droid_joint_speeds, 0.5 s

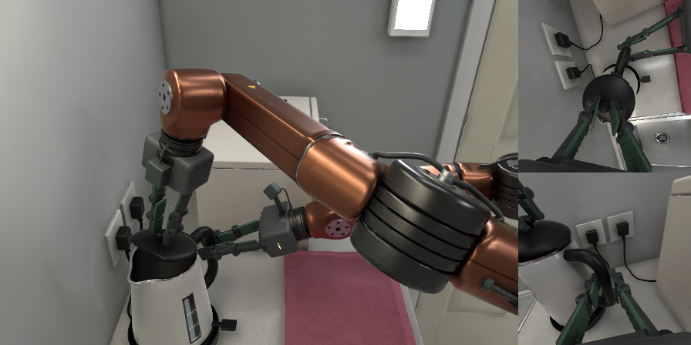R joints 98 -24 -71 10 -102 15 -174, 667 503 143, 60 70 -38, 77 -64 3, 22. L joints -57 136 58 71 111 -77 -63, 626 613 274, 22 16 -96, -91 -32 -26, 22. Torso joints 410. Camera 7 854 811, 68 -49 -55, -58 -81 0

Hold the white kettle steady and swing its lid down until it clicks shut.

[0.00, 0.01, -0.03, 0.03, -0.02, 0.01, 0.06, 0.91, 0.02, -0.03, -0.19, 0.00, 0.18, 0.19, -0.12, 0.88, 0.001]
